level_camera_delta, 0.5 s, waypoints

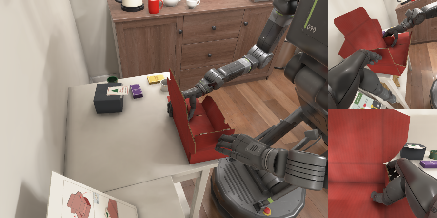R 66 640 648, -28 69 -66, -94 -34 4, 54, tips 21 14 124, 20 87 125, 4 80 125, -12 78 121, -27 80 109. L 230 560 406, -1 93 37, 72 26 -64, 96, tips 15 12 123, 21 -106 124, 4 -106 125, -13 -106 122, -28 -104 102. Base. Camera 1444, 0 68 73, 100 0 0

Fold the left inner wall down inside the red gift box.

R501506500501500500503t494496500i500498500m500500500r500500500l500500500 L507497533491468515500t500500500i500500499m500500500r500500500l500500500 B500500500
